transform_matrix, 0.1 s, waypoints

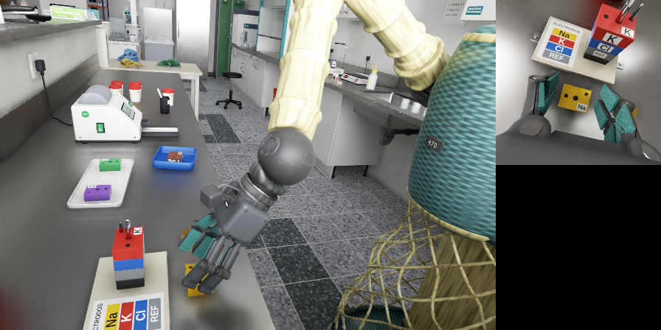R 778 262 45, 56 8 -83, 15 -99 0, 72. Camera 775 656 413, -15 -90 -42, -99 12 10
matrix: 0.818 0.148 0.555 0.778 0.125 -0.989 0.080 0.262 0.561 0.004 -0.828 0.045; gripper: 0.072

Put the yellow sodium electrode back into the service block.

matrix: 0.817 0.149 0.557 0.782 0.124 -0.989 0.082 0.264 0.563 0.002 -0.827 0.033
